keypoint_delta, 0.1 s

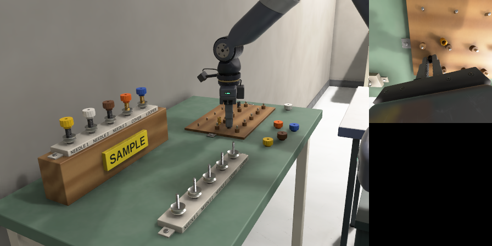R 117 380 1023, 0 100 0, 18 0 98, 12. Base. Camera 410, -2 35 94, 100 5 0

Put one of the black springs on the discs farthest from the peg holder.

R497488490500500505499500496 B500500500
